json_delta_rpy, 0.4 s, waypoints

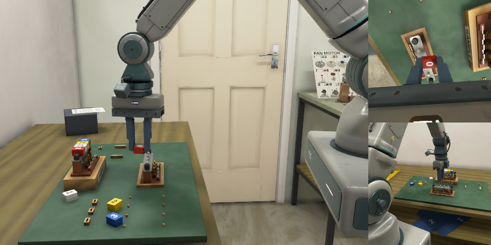R 571 14 97, 0 0 -100, 100 -1 0, 25. Base. Camera 347 778 354, 15 -96 -25, -99 -15 0

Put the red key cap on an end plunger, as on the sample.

{"arm": {"position": {"x": -20.7, "y": 14.7, "z": -9.3}, "rotation": {"roll": -0.1, "pitch": 0.2, "yaw": 12.5}, "grip": 0.00}, "base": {"forward": -0.1, "left": 0.0, "turn_left": 0.0}}
